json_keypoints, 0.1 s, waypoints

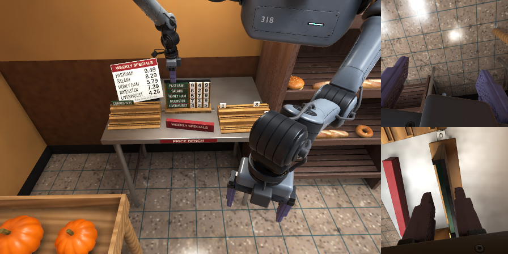R -132 -502 218, 0 0 -100, -94 -34 0, 29. L 568 -3 391, 0 0 -100, 0 -100 0, 94. Base. Camera 852 -40 857, -69 -26 -68, -34 94 -2
{"right": {"points": [-132.5, -501.8, 338.3, -109.6, -493.3, 218.3, -155.3, -510.1, 218.3]}, "left": {"points": [568.2, -2.7, 511.5, 568.3, -59.8, 391.5, 568.3, 54.2, 391.5]}, "base": [0.0, 0.0, 0.000]}

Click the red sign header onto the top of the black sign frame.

{"right": {"points": [-122.9, -491.4, 345.8, -93.9, -480.5, 225.8, -152.0, -501.8, 225.8]}, "base": [0.2, 0.2, 0.000]}
